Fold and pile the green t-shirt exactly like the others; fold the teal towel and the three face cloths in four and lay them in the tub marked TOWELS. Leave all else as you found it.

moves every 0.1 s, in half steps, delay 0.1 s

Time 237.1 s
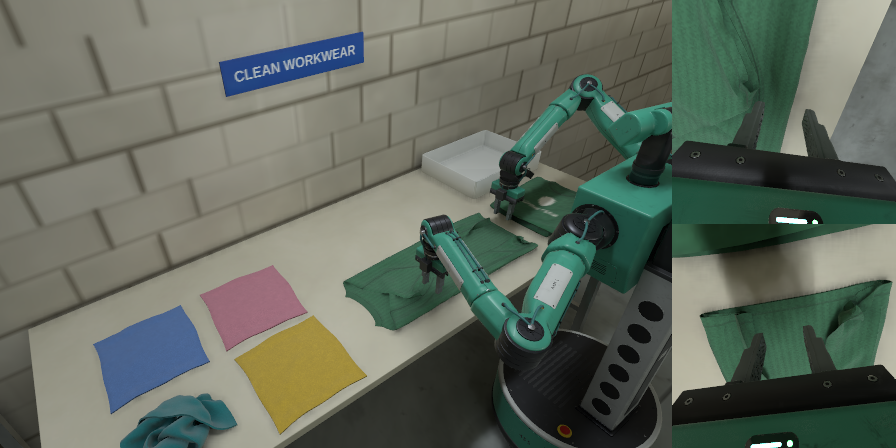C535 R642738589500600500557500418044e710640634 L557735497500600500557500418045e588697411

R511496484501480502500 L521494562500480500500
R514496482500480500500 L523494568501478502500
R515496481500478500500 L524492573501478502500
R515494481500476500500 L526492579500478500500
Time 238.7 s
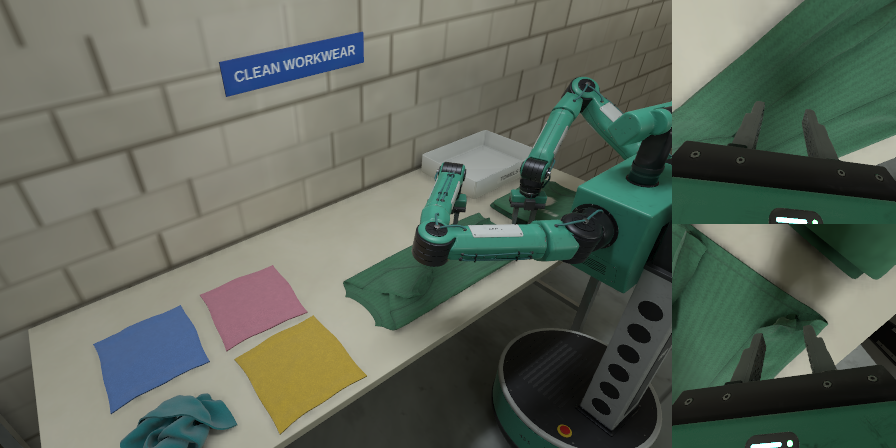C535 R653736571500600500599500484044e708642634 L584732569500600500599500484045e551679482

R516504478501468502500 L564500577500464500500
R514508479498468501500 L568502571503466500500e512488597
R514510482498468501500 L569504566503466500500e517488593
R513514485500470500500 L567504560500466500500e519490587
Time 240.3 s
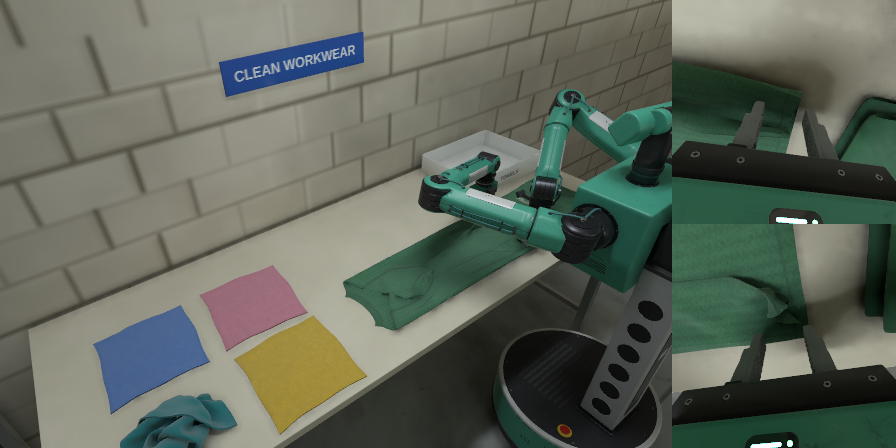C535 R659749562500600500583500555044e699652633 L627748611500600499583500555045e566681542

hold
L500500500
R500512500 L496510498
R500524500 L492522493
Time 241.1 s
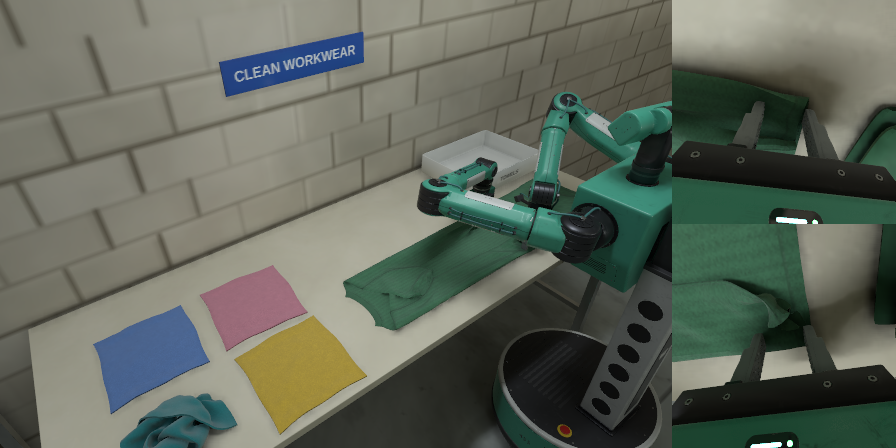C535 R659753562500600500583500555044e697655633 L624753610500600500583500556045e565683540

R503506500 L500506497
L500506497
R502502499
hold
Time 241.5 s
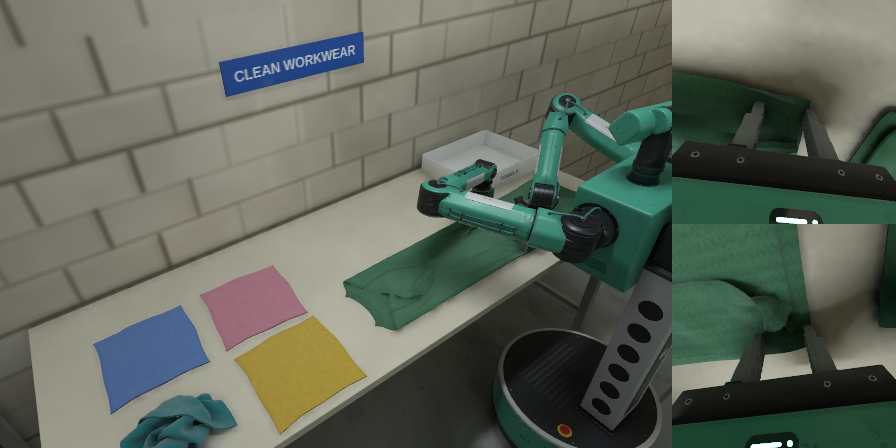C535 R659755562500600500583500555044e696656633 L624754609500600501583500555045e564684539

hold
hold
R500500500500498500497 L498504497498500501497
R499500498498498501496 L496504495
R498502497 L498504497499500498497
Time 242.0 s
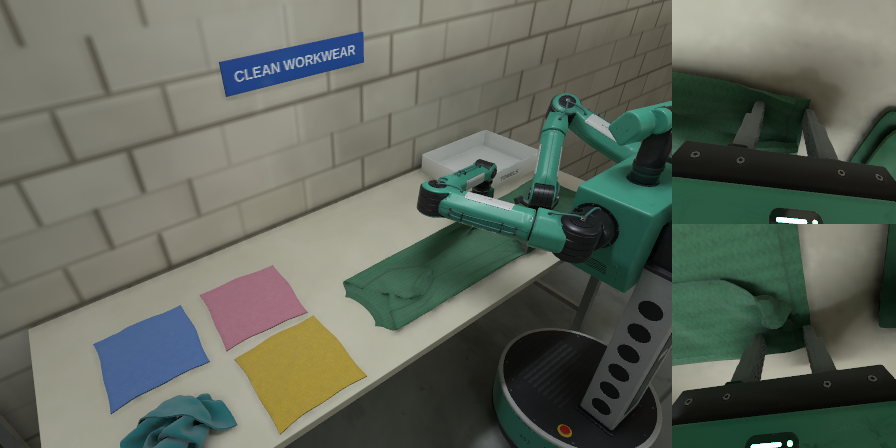C535 R659755562500600501583500556041e696656633 L624754609500600501583500555042e564684539

R499502496500500500497 L499504496
L499504496498500501497
R499500498500502500497
R499500498 L499504496500500500497
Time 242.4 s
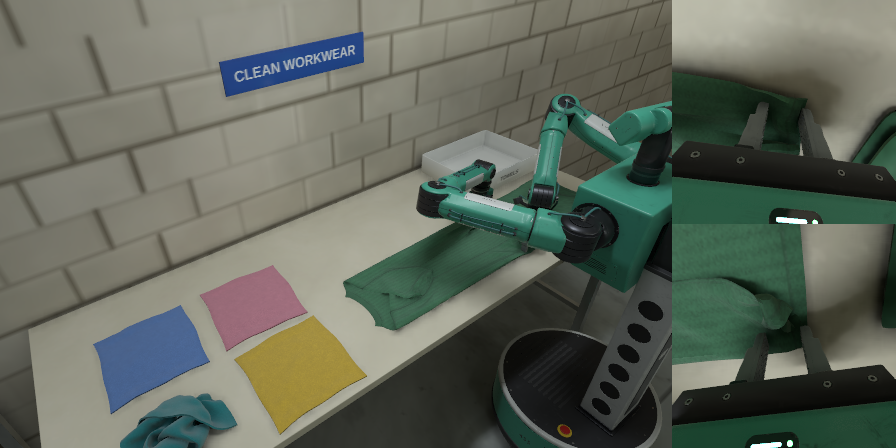C535 R658755561500600500583500556037e696656633 L623754609500600500583500555036e564684538

R498502497500500500497
L498504497498500501497
R499500498500500500497 L498504497
R499500498 L498504497500500500497
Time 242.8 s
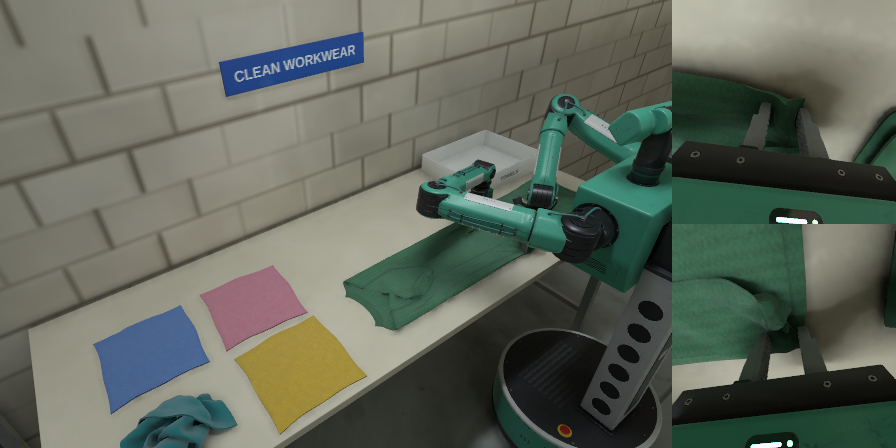C535 R658755561500600501583500556032e695656632 L623754609500600501583500555030e564684538

R498500497498500501497
L499504496498500501497
R500502497500500500497 L499504496
R500502497 L498504497500498500497
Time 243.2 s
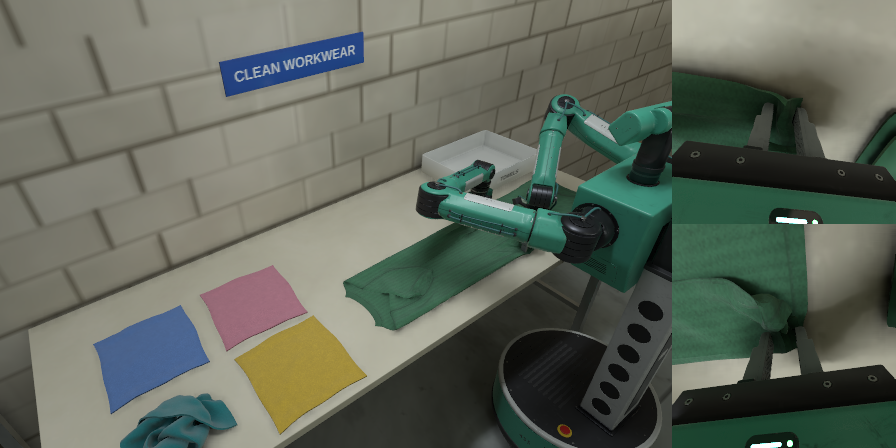C535 R657755561500600500583500556026e695656632 L622754608500600501583500555025e563684538

R498500497500500500497
L498504497499500498497
R500500497500500500497 L499504496
R500500497 L499504496498500501497
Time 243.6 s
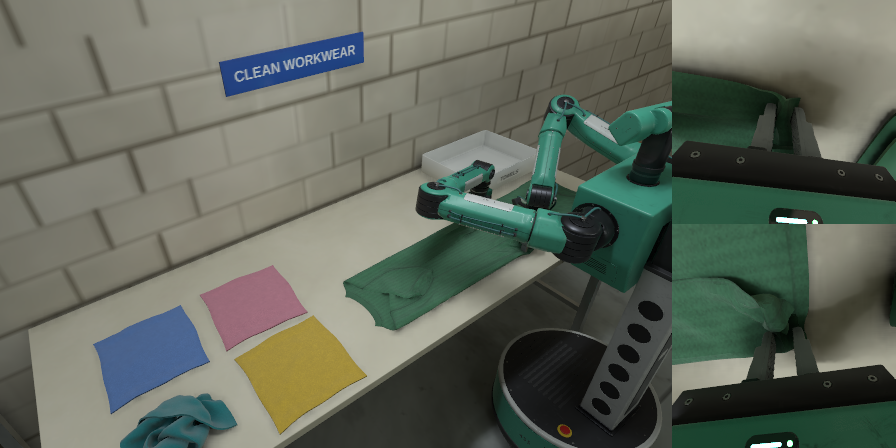C535 R657755560500600500583500556021e694657632 L622754608500600501583499555020e563684537

R499500498500500500497 L499504496
R499500498 L499504496498500501497
R499500498498500501497 L498504497
R498500497 L498504497500500500497
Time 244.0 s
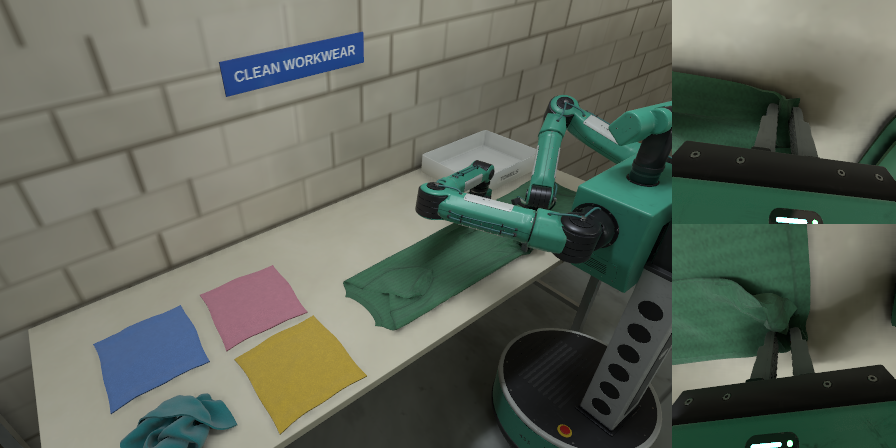C535 R656755560500600500583500556015e694657631 L621754607500600500583500555015e563684536

R500500497500500500497
R500500497 L499504496500500500497
R499500498500500500497
hold
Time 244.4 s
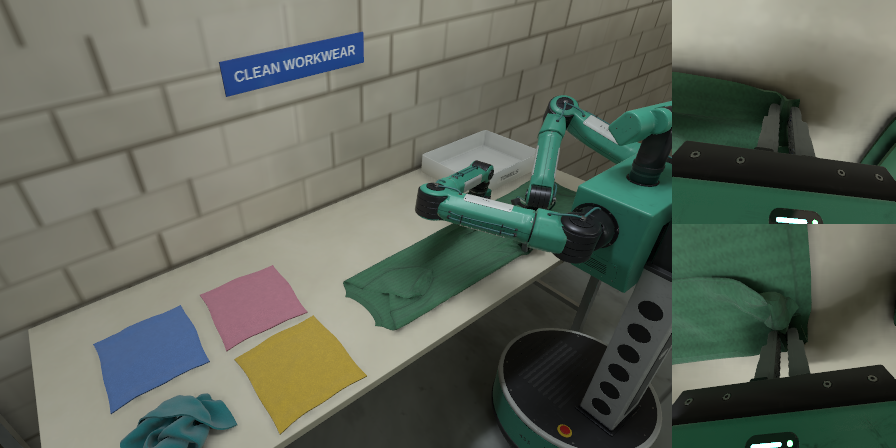C535 R656755560500600500583500556009e694657631 L621754607500600501583499555011e562684536

hold
hold
R502500499501500502497 L500504497498500501497
hold
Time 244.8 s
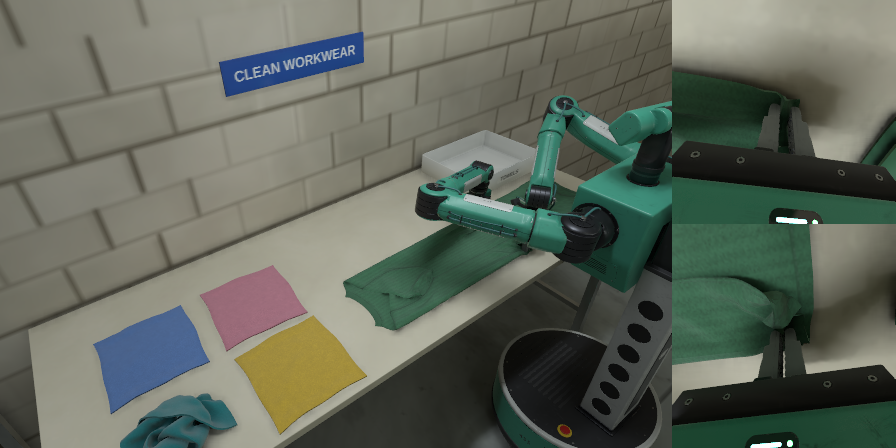C535 R656755560500600500583500556003e694657631 L620754607500600501583499555009e562684536

Re504524512 L502504499498500501497
Re508554527
R501500502e510570533 L502504499500500500497
R501500502500502500504e509570528
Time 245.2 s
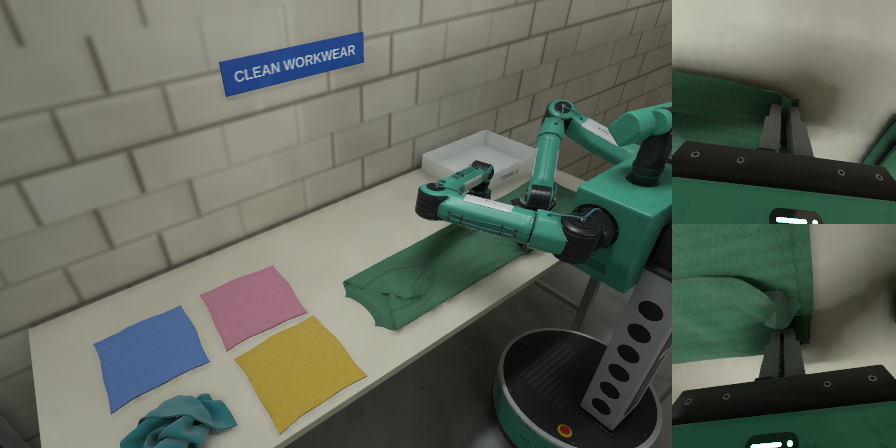C535 R656755560500600500583500556003e694662633 L620754607500600500583500555008e562684536

Re508570524
R489482493e499544508 L490484490499500498500
R475456484502500496500e483502488 L475458481500500497500
R466440473504500495500 L465440474504500495500
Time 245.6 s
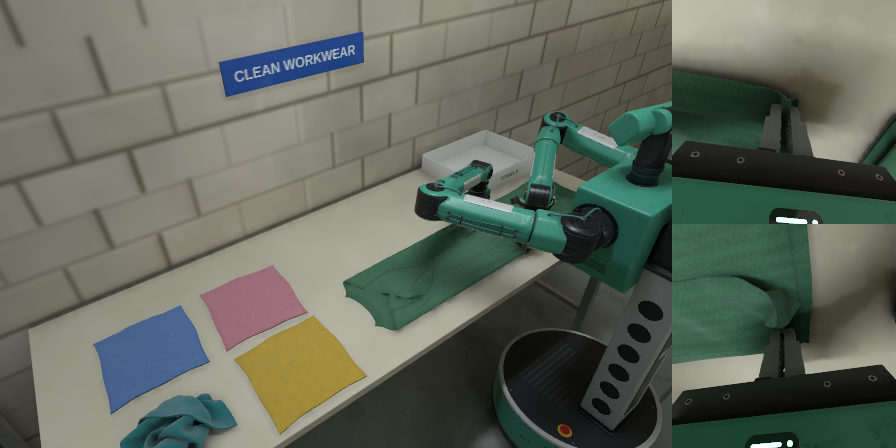C535 R654752559500600500583500555003e695674637 L619752606501600500583500555008e562684535

R463436468504500495500 L462436471504498495500e477470442
R461438469502500496500 L461438469504500495500
R461440472502500496500 L462440474504500495500
R461442472502500496500 L459440473502500496500
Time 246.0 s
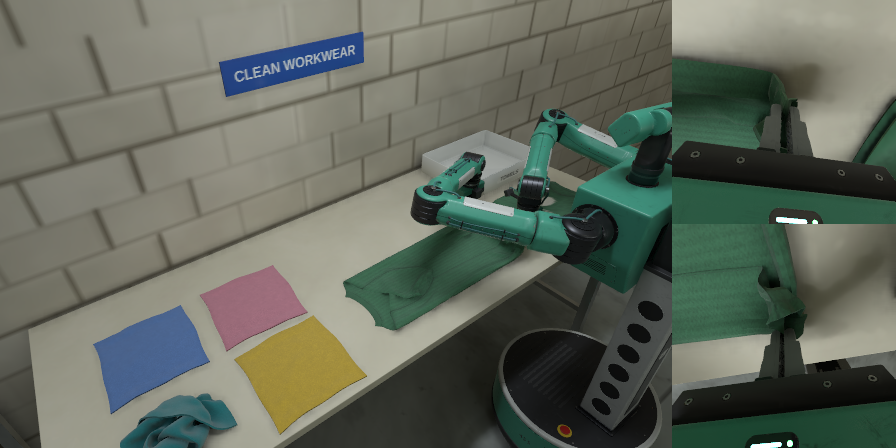C535 R645739553504600503583495555003e688668631 L610739600505600503583494555008e557678522

R460444471504498495500 L460442471502500496500
R460446471505500496500 L460444471504500495500
R458446469505500496500 L458446469504500495500
R458450469502500496500 L457450467502500496500
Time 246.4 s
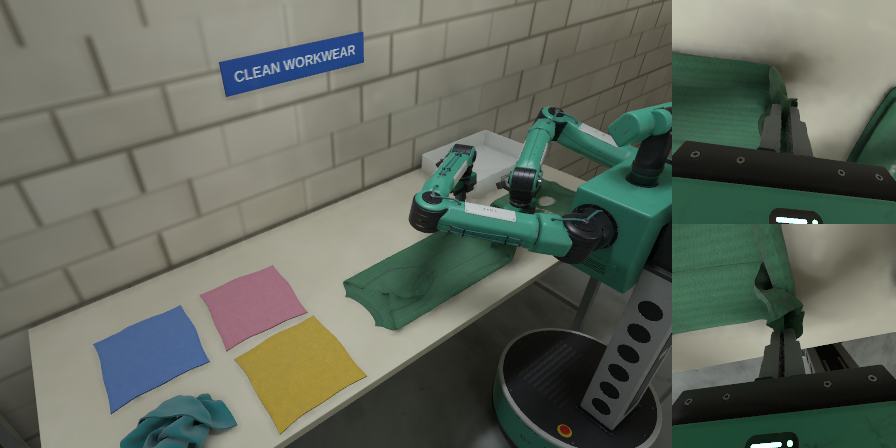C535 R635727546508600506583490555003e682663621 L600727594508599506583490555008e554675510

R457452467502500496500 L458450469502500496500
R455454469502500496500 L455454469504500495500e496490445
R457458467504500495500 L455456469
R472470476 L470470478503500498500
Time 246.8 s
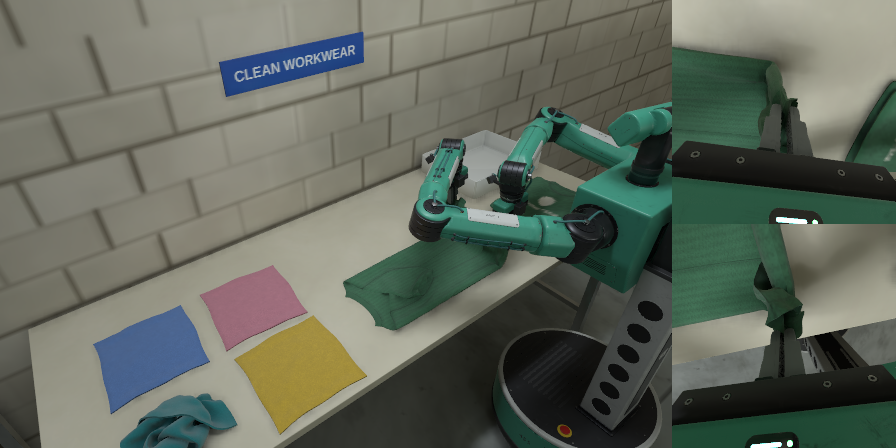C535 R625717540512599507582486555003e675658611 L590717587512599508582486555008e552673497

R490486490 L490486490
hold
L504498502498500501500
R502500499
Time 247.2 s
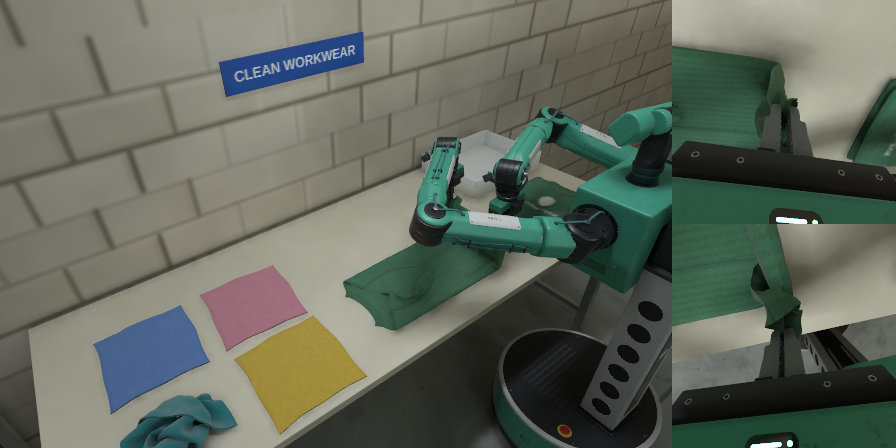C535 R622715538513599508582485555003e673657606 L587714585513599509582485555008e552673493

hold
hold
hold
hold
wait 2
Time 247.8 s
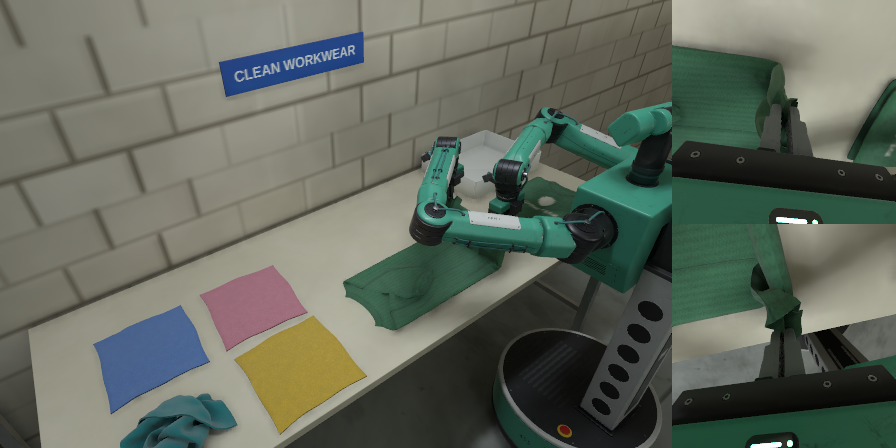C535 R622715538513599508582485555003e672657606 L587714585513599508582485555008e552673493

L503498500
R504498499
R506498501 L506498501
L506498501 B500501500
R505498504 L507498502 B500502500
R505498504 L505498504 B500503500
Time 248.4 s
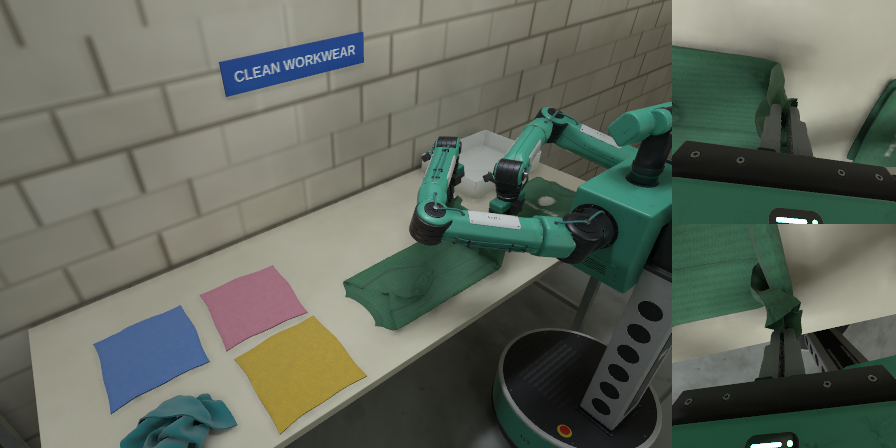C535 R622715538513599508582485555003e672657606 L588714585512599508582485555008e552673493

R507498502 L505498504 B500503500
R508498504 L508498504 B499503500
R511498504 L511498504 B499504500
R511498504 L511496504 B500505500
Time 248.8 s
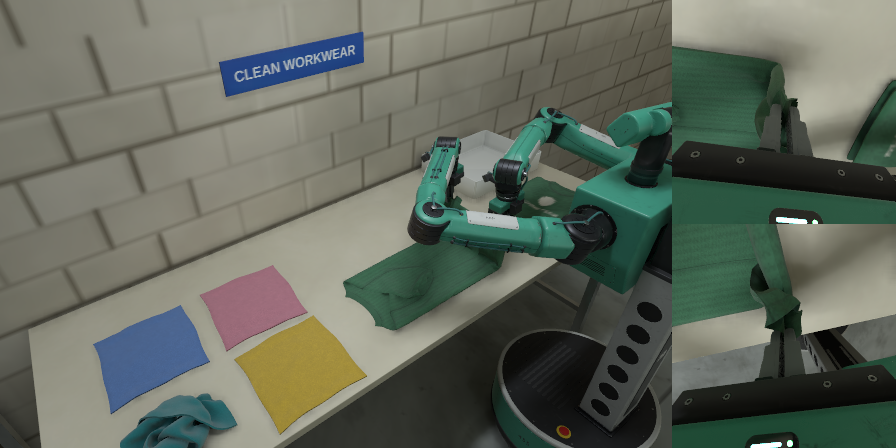C535 R622715538513599508582485555003e672657606 L588714585513599508582485555008e551673493

R509498505 L509496505 B500505500
R509500508 L511498507 B500505500
R513498507 L513498507 B499506500
R515498506 L513498507 B499507500
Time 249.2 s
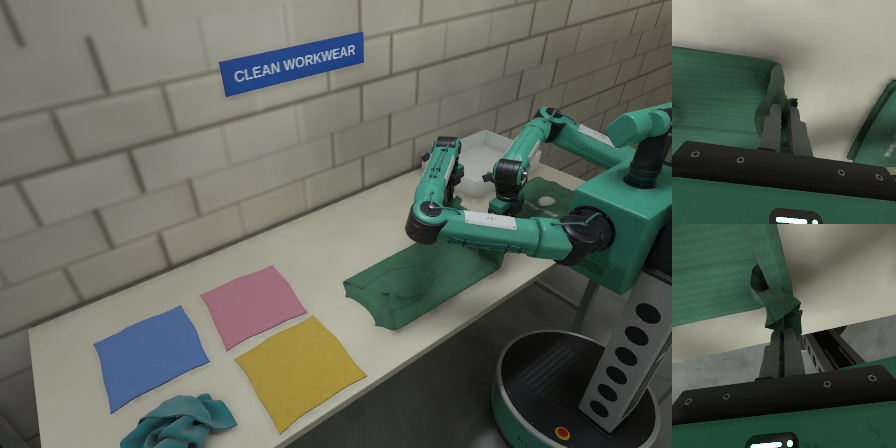C535 R622715538513599508582485555003e672657607 L588714585513599508582485555008e550672494

R513498507 L513498507 B499507500
R513498510 L515498509 B500508500
R514498512 L516498511 B500508500
R516500511 L516498511 B499508500
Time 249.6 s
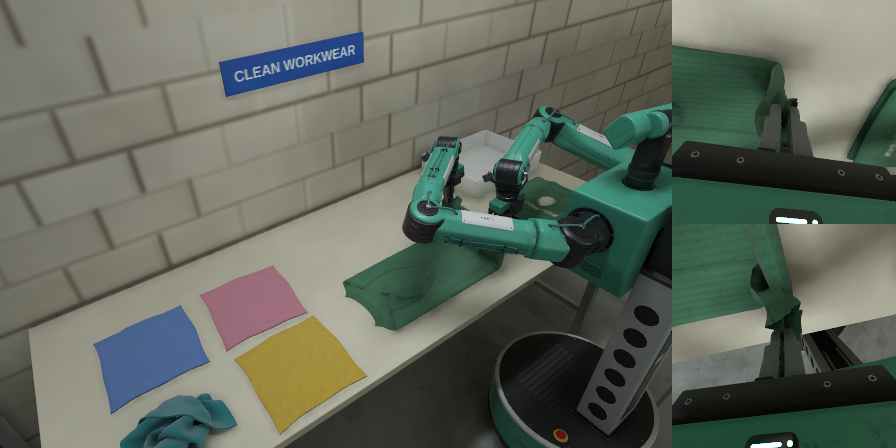C535 R622715538513599508582485555003e671657607 L588714585513599508582485555008e547672495

R519498511 L517498512 B499509500
R520498510 L519496511 B499510500
R519498511 L519498511 B499510500
R517498512 L517498512 B499510500
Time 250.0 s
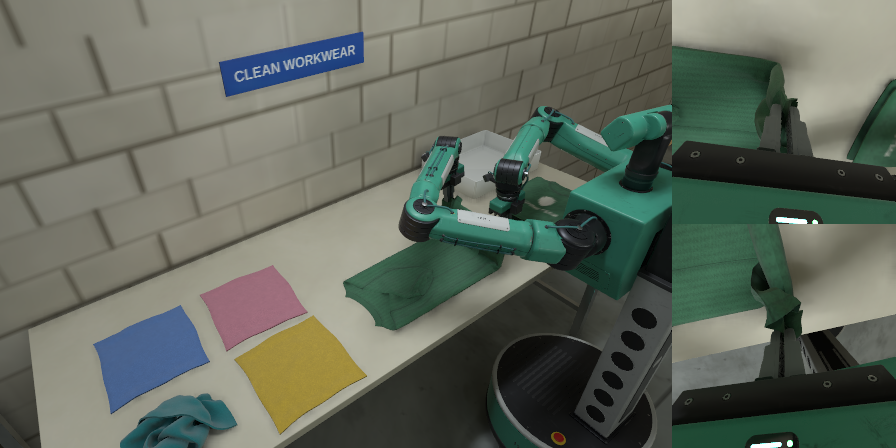C535 R622715538513599508582485555003e670657608 L588714585513599508582485555008e545671496

R519498515 L520498512 B499511500
R521498514 L521498514 B499511500
R521498514 L521498514 B499512500
R521498514e517492515 L522498516e504492522 B499512500
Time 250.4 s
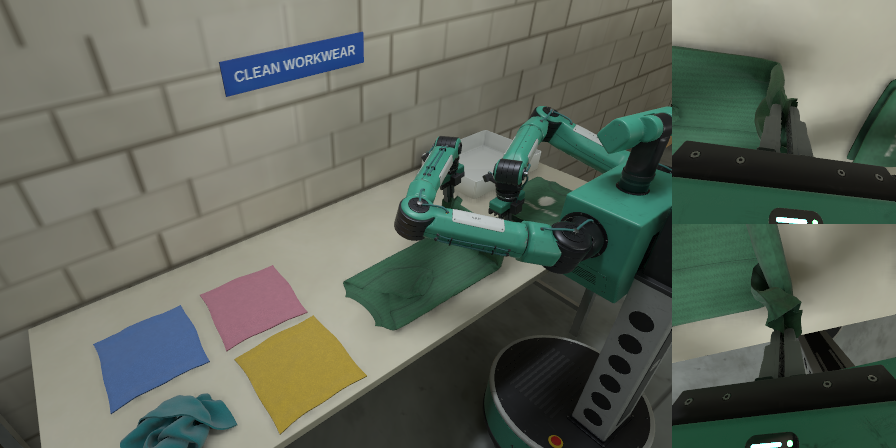C535 R622715538513599508582485555003e669657608 L588714585513599508582485555008e542671497

R522498516e517492515 L522498516 B499513500
R522498516e516500518 L522496516 B499513500
R523498517 L522498516 B499513500
R523500517 L523498517 B499513500
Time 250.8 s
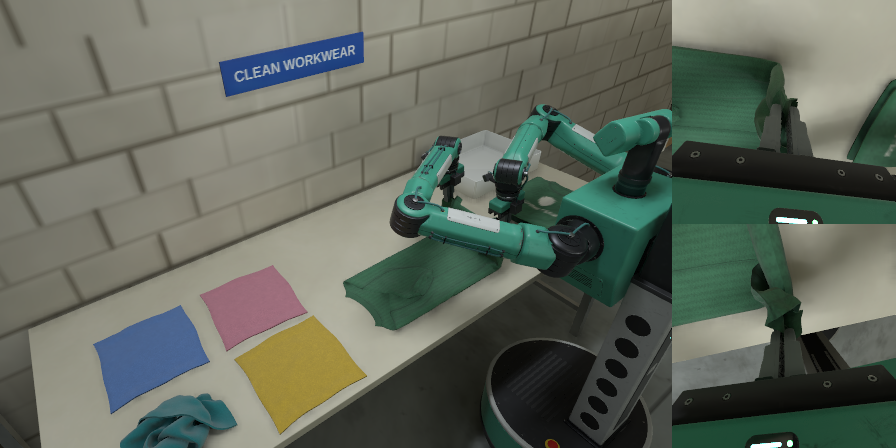C535 R622715538513599508582485555003e669655609 L588714585513599508582485555008e539669498

R526498518 L526498518 B499514500
R525498516 L526498518 B499515500
R523498517 L525498516 B499515500
R525500519 L523498517 B499515500
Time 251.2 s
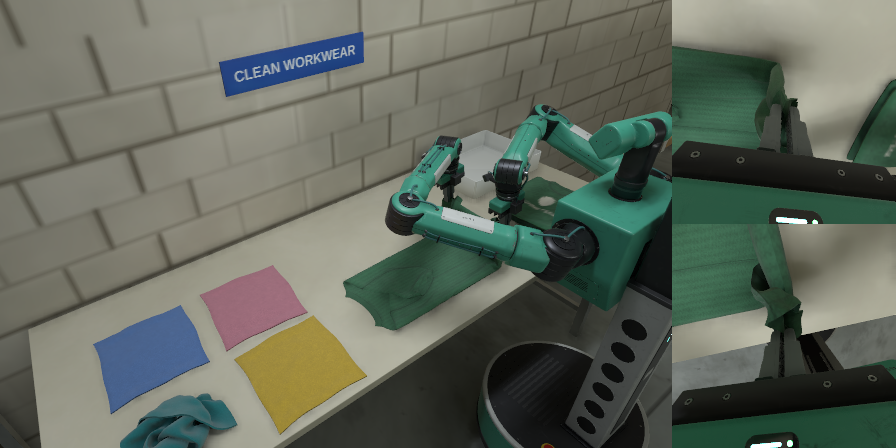C535 R622715538513599508582485555003e668655609 L588714585513599508582485555008e536669500

R528498519 L526498520 B499515500
R528498519503500500500 L529498521 B499515500
R528498519 L529498518 B499515500
R528498519 L528498519e511494527 B498516500
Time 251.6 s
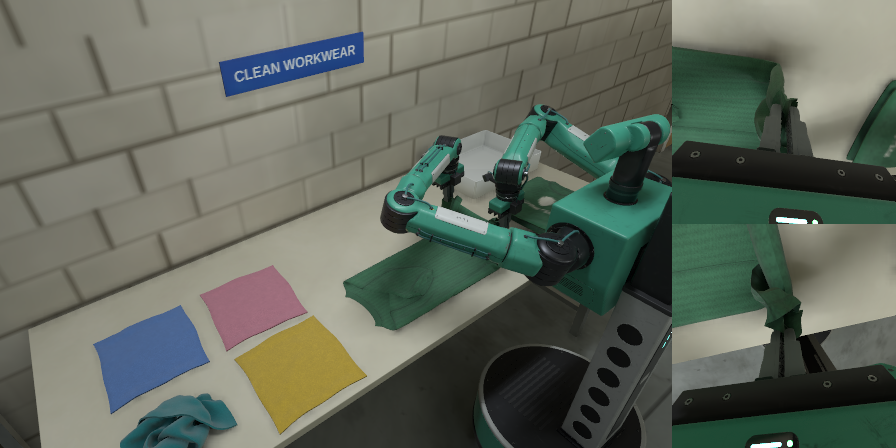C535 R622715538513599509582485555003e667655609 L588714586513599508582485555008e533668502

R529498521 L528498519e514488527 B498517500
R528498519 L528496519e515496532 B499517500
R528500519 L528498519e513500530 B499517500
R528500524 L530500522 B498517500
